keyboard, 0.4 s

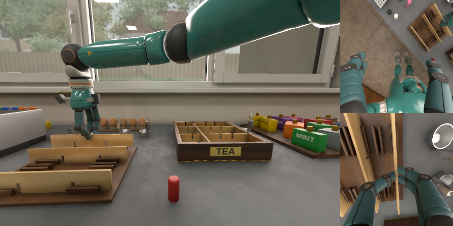R -265 136 400, -1 100 8, -5 -8 100, 0, tips 0 -8 145, 12 8 146, -12 8 147. L -378 -213 71, 0 100 0, 69 0 72, 126, tips 0 75 145, 12 -74 147, -12 -74 147. Base. Head -46 9. Camera 203, 0 16 99, 100 0 0

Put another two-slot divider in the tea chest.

R> d17 r77 w4
